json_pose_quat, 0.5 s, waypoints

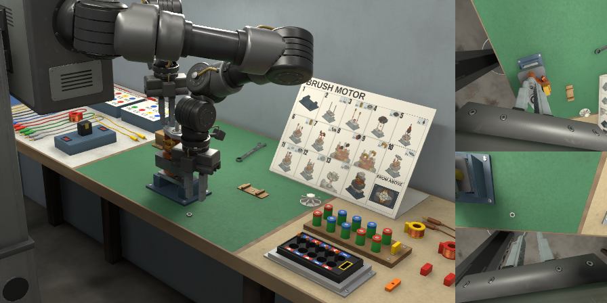R 301 -240 973, 0 0 -100, 43 -90 0, 25. L 372 -6 1081, -1 0 -100, 93 -37 -1, 12. Base. Camera -483 -1360 1678, 57 72 -40, 79 -61 1
{"right": {"position": [0.301, -0.240, 0.973], "rotation": [0.001, -0.976, -0.220, 0.001], "gripper": 0.025}, "left": {"position": [0.372, -0.006, 1.081], "rotation": [0.001, -0.827, -0.563, 0.004], "gripper": 0.012}, "base": [0.000, 0.000, 0.000]}

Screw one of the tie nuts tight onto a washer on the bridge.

{"left": {"position": [0.371, -0.006, 1.077], "rotation": [0.002, -0.827, -0.562, 0.004], "gripper": 0.009}}
